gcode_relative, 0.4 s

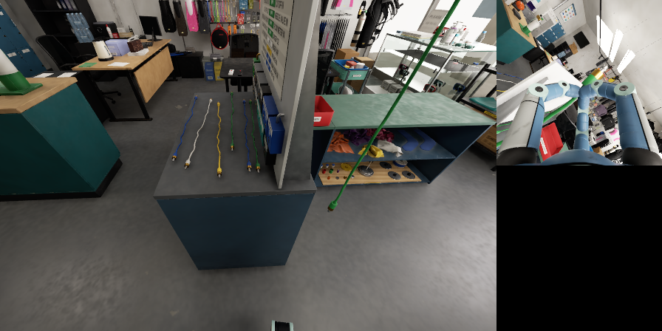R 450 31 663, 52 84 16, 68 -52 51, 0, tips 0 -6 134, 7 4 128, -4 10 135. Base. Head 12 44. Camera 64 226 543, 71 15 -69, 21 -98 0

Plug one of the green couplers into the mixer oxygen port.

G91 G1 X0.1 Y-0.4 Z-0.3 A0.0 B0.0 C0.0 S14.8
M100 (base) -21.0 36.0 -3.2
